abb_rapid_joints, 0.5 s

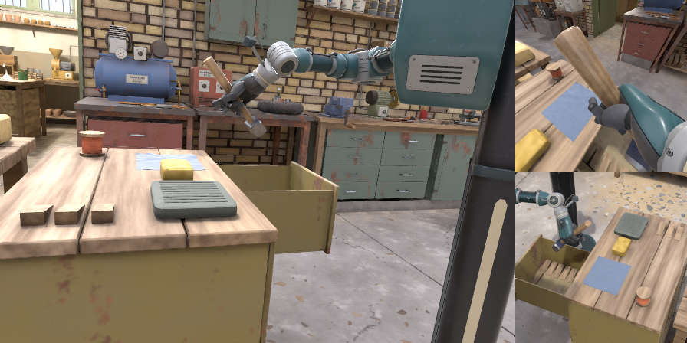R joints 74 56 -81 116 43 -62 111, 579 -108 939, 20 53 -82, 88 -48 -9, 0, tips 47 63 108, 19 36 113, 5 31 75, -9 26 73, -19 37 94. Torso joints 664. Camera 17 804 1026, 42 -88 -23, -89 -45 8
MoveAbsJ [73.6,55.9,-81.4,116.4,42.6,-62.0,111.2], vmax, fine, tool0;
g_MoveTo 0.0;
Set_thumb [47.2,62.8,107.9];
Set_index [18.9,36.0,112.8];
Set_middle [5.1,30.7,75.3];
Set_ring [-9.0,26.5,72.9];
Set_little [-18.7,36.8,94.0];
Set_torso [664.3];

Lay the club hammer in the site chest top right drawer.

MoveAbsJ [69.4,70.2,-85.0,114.6,46.9,-48.4,99.1], vmax, fine, tool0;
Set_thumb [47.6,63.4,107.5];
Set_index [19.0,35.5,113.4];
Set_middle [5.1,31.2,74.4];
Set_ring [-9.1,27.5,70.3];
Set_little [-14.8,34.6,91.1];
Set_torso [663.3];
